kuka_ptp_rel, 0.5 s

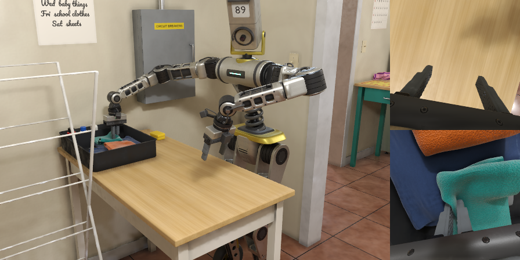R joints 75 62 -97 59 94 -67 -93, 484 -508 58, 6 0 -100, 100 1 6, 9. L joints 104 61 -118 108 107 -58 -48, 421 218 156, 2 -35 -94, -100 -6 0, 80. Torso joints 472. Base. Camera 1256 1225 631, -57 -77 -28, -80 60 -1

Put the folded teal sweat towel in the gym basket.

R: PTP_REL {A1 -0.02, A2 1.48, A3 0.08, A4 2.15, A5 -0.44, A6 0.50, A7 0.76}
R: GRIP(24.6)
L: PTP_REL {A1 -0.05, A2 0.01, A3 0.01, A4 -0.10, A5 0.06, A6 0.00, A7 -0.13}
